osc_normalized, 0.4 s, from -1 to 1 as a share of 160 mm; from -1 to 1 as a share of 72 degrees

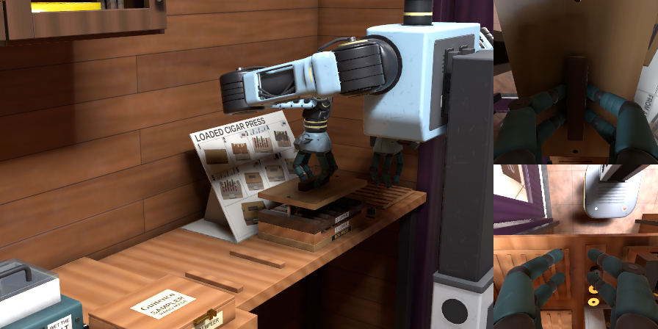R 243 -297 91, 0 0 -100, 1 100 0, 31, tips 19 -24 131, 19 23 131, -19 23 131, -19 -23 131. L 333 -52 130, 0 0 -100, 100 -1 0, 17, tips 19 17 128, 19 -16 128, -19 -16 128, -19 17 129. Base. Camera -542 1417 617, 58 -78 -25, -80 -60 -1

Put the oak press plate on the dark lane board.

[0.000, 0.000, 0.000, 0.000, 0.000, 0.000, 0.44, 0.000, 0.000, 0.000, 0.000, 0.000, 0.000, 0.000, 0.000, 0.000, 0.000, 0.000, 0.000, -0.004, -0.001, -0.060, 0.000, 0.000, 0.000, 0.96, 0.000, 0.000, 0.000, 0.000, 0.000, 0.000, 0.000, 0.000, 0.000, 0.000, 0.000, 0.000, 0.000, 0.000, 0.000]
